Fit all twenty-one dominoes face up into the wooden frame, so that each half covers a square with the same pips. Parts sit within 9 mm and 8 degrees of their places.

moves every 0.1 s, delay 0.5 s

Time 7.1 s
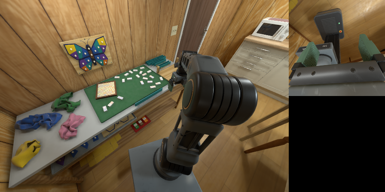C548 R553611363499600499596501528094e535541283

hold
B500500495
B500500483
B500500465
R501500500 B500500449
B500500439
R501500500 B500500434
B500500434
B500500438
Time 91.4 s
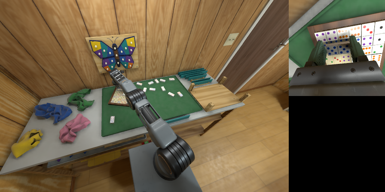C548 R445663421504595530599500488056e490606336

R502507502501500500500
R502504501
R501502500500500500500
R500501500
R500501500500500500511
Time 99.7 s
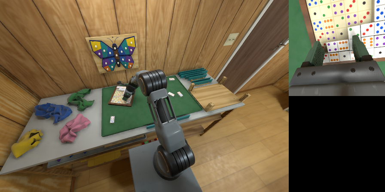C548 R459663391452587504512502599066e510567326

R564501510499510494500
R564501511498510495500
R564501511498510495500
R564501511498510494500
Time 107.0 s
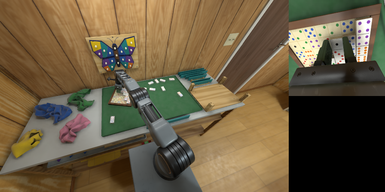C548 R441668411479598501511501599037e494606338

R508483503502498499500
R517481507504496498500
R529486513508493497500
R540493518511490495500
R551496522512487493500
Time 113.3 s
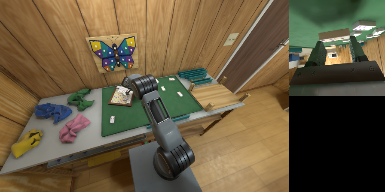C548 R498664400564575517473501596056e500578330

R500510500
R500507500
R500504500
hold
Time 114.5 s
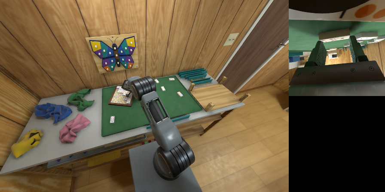C548 R498670400564575518472501596063e499581332

R496486499492500527500
R495495498489501537500
R493505498488501542500
R495507500491500533500
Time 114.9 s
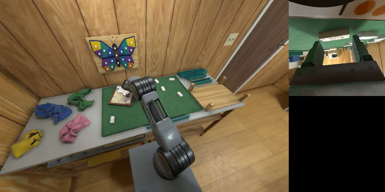C548 R498669400564575517472501596070e500580331

R497505501495500520500
R498503500498500509500
hold
hold
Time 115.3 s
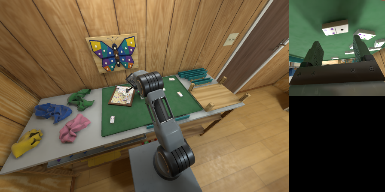C548 R496665399526596506473501596071e511571330

hold
R499507499499500500496
R499513499
R499514500
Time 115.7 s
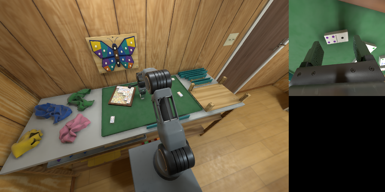C548 R495667400500600499473500596071e515571331

R499510500
R500506500
R500504500500500500482
hold
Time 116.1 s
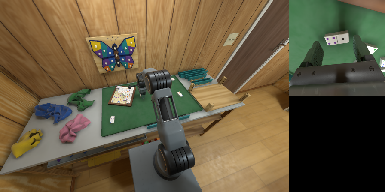C548 R495670399500600498473501596067e515572332

hold
hold
R500498500
R500492500
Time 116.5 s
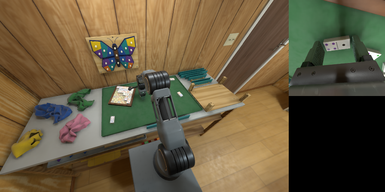C548 R495673399500600499473501596058e514574333

R499484500500500500490
R490478498500502500500
R477476496500506500500
R461480493500511500500
R447487490500514500500
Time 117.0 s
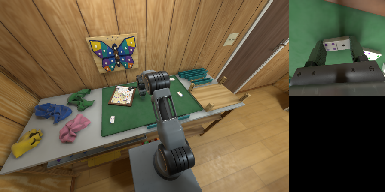C548 R495673399500600499473501596056e515573332

R439496488500516500500
R439503488500517500500
R449506490500514500500
R462506493500510501500
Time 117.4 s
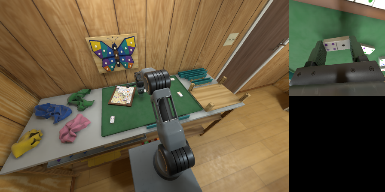C548 R490664398500600499477501597056e513570330

R476506495500507501500
R487504497
R494502499500501500500
hold
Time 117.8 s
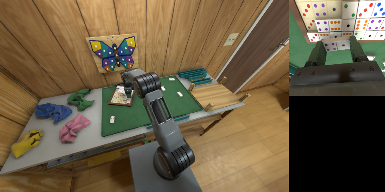C548 R462662393500600499503501600056e499575327

hold
hold
hold
R500504501
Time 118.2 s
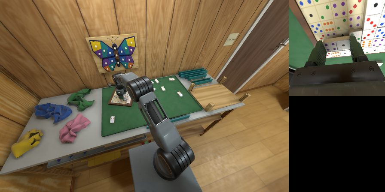C548 R452664391500600499512501599056e495578327

R500509501500500501500
R501509501
R503507501
R502504501
R501503501
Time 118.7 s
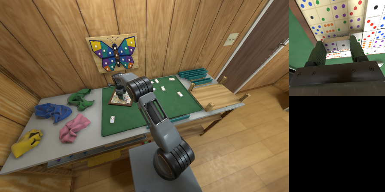C548 R452665391500600499512501599056e495579328

hold
R500500500500500500511
R500500500
hold
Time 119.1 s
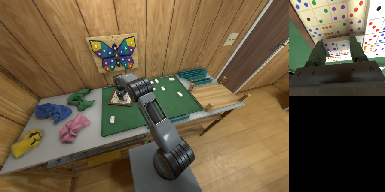C548 R453668392499600499512501599056e495580328

hold
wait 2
R500499500
R500495500
R501489501500501500504
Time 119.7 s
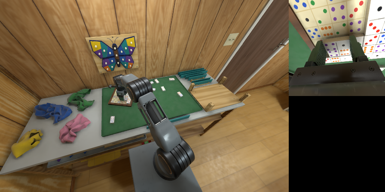C548 R453669392499600499512501599056e495580329

R507486504
R515487508
R525492514500501500500
R533497520500502500500
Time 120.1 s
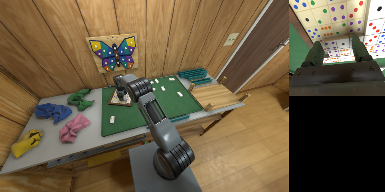C548 R453668392499600499512501599067e495580328

R542500526500503499500
R548501530500503499500
R551501530500503500500
R551502530500503500500
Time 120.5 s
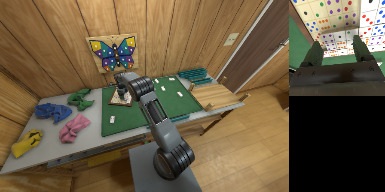C548 R456664394499600499513501599071e497578328

R546504528500502500500
R540506524500502500500
R532506519
R523507514501501499500
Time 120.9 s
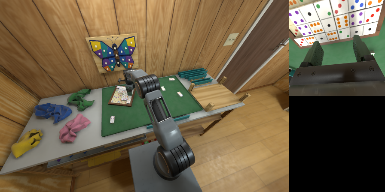C548 R476663406499600499517501599071e508580335

R514506509501501499500
R508504505500501500500
R504502502
hold
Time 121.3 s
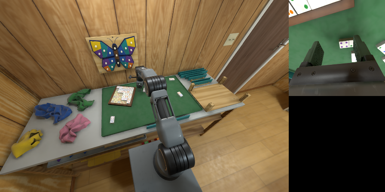C548 R496665418499600498521502598071e516587341

hold
R500507500500500500496
R500513500
R500514500
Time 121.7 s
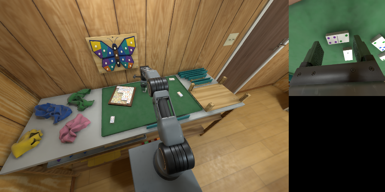C548 R501667421499600499522501598071e518590343

R500510500
R500506500
R500504500500500499482
hold
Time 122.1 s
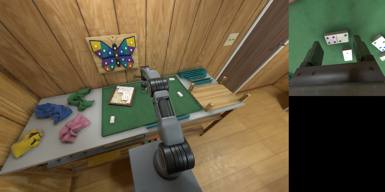C548 R501669421499600499522501598071e518591343

hold
hold
R500499500
R500492500
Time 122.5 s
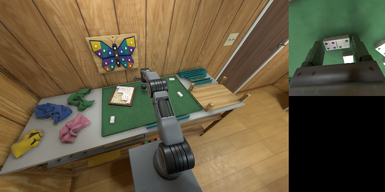C548 R501673421499600499522501598067e518592344

R499484500501501500490
R496478498500506500500
R492476496500513500500
R485478495500522500500
R479482492500531500500
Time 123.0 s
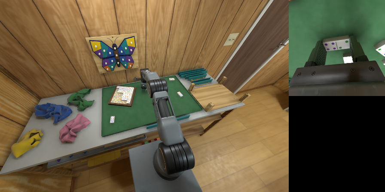C548 R501673421500600499522501598056e518593344

R474490490500540501500
R472497489500545501500
R471500489500547500500
R470500488500548500500
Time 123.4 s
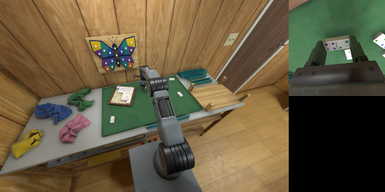C548 R499664420500600499536500593056e516587341

R469500487500548500500
R470500488500548500500
R470500488500548501500
R470500488500548501500
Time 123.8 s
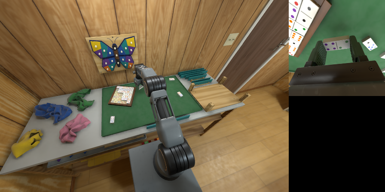C548 R487660416500600499583501556056e511584338

R470500488500548500500
R470501488500548500500
R470501488500548500500
R471501489500547501500
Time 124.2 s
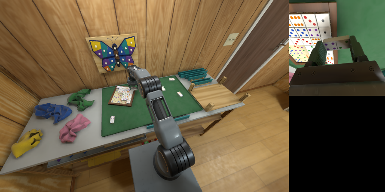C548 R476660411500600499600500495056e506583336

R473503490500544501500
R476506491500539500500
R481507492500530500500
R486507494500522500500
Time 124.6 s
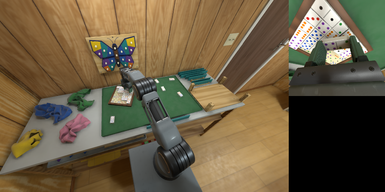C548 R461660405500600499564499424056e498585333

R492506497500515500500
R495504499500508500500
R498502499
R500500499500501500500
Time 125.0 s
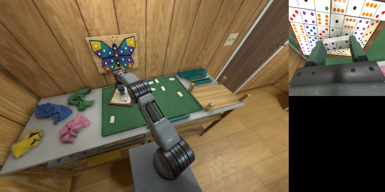C548 R449662401500600499508499400056e493588332

R500500500
hold
hold
R500504500
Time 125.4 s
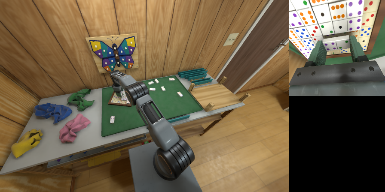C548 R446664399500600499488499401056e492590332

R501508500500500501500
R502509501
R502506502
R502504502
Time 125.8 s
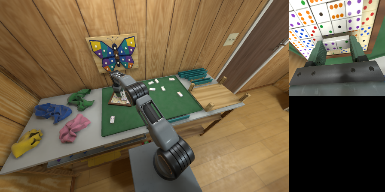C548 R446665399500600499488499401056e492590332

R501503501
hold
R500501500500500500511
hold
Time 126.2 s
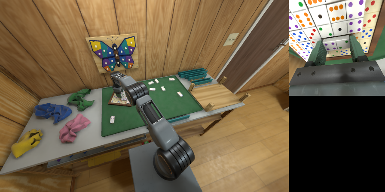C548 R446667399500600499488499401056e492591332

hold
hold
R500499500
R500494500
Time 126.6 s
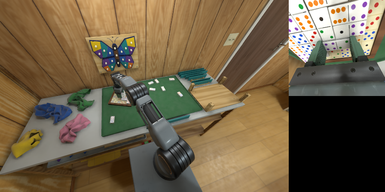C548 R447669400499600499488499401056e492592333

R501489501500500500504
R507484504501502501500
R514482510501505503500
R524487517501509505500
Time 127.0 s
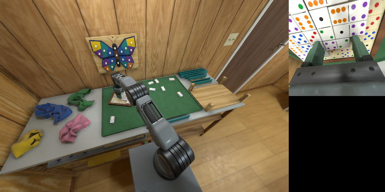C548 R447669400499600499488499401067e492592333

R533495525501513507500
R541499531502516508500
R547498535503518509500
R550498536504519510500
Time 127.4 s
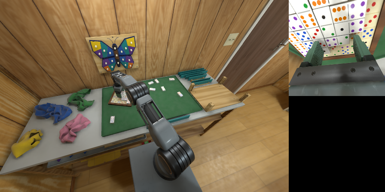C548 R449664401498600500486500401071e494588333

R550498536505519510500
R549498536506518509500
R549499537507518508500
R549500537507519508500
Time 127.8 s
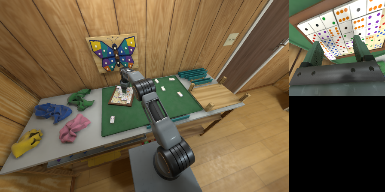C548 R464661413488599504465499406071e505586337

R549501536507519508500
R545503533508517507500
R539505529507515505500
R530507522506512503500
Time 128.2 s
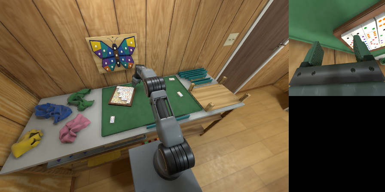C548 R486660429476596517440499420071e518588342

R522509517505509502500
R514507511503505502500
R508505506501503501500
R503502502
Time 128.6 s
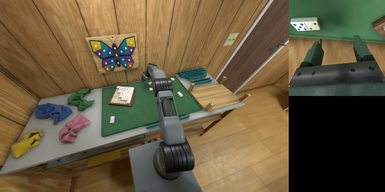C548 R506661444473590534421499439071e527595346

hold
R500501500
hold
R500501500501500500496
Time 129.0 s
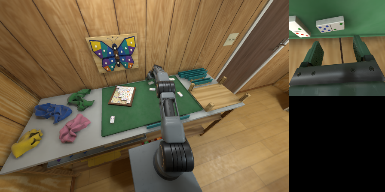C548 R515664451474587542414499449071e531600347

R500506500
R500512500
R500514500
R500510500
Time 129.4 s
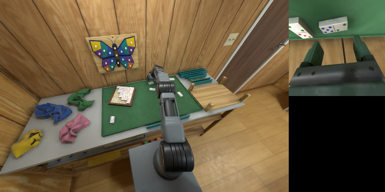C548 R516665451474587542414499449071e531600348

R500506500
R500504500500500500482
R500502500
hold
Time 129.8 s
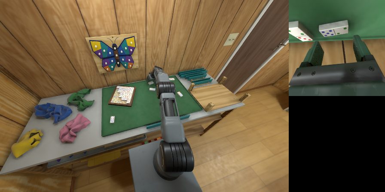C548 R516669451474587543414499449067e531602348

hold
R500499500
R500492500
R498484499500500500490
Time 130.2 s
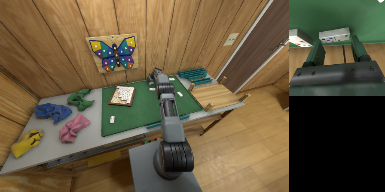C548 R516671451474587543414500449057e531603348

R492478496500497500500
R483476493500494500500
R470476488499491500500
R459479483499488500500
R449487479500485500500
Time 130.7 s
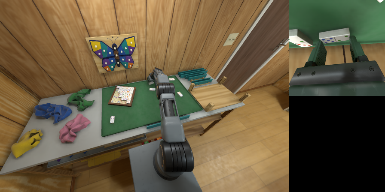C548 R516670451474587543414499449056e531602348

R442496476500482500500
R438500475500481500500
R438500475500481500500
R439500475499481501500
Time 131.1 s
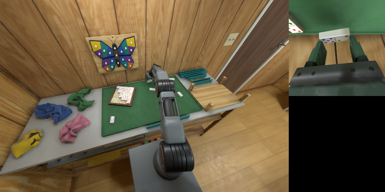C548 R506659447470587539420499441056e526592345

R439500475499481501500
R435503474499480498500
R438503475500481499500
R446503477500483500500
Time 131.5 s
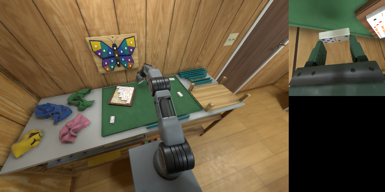C548 R480657436461587531438500421056e516588341

R452506481500485501500
R461509485500488501500
R471509489500492501500
R482508493500495501500
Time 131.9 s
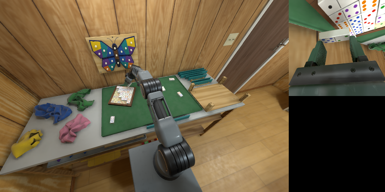C548 R456657426454587519460499408056e508590340

R491505496500497500500
R496503498
hold
hold
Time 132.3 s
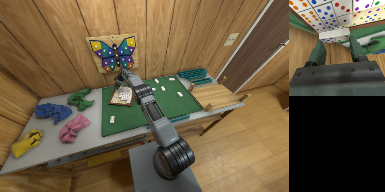C548 R433660417451587507484499401056e496604339

hold
hold
R501504500
R501508501
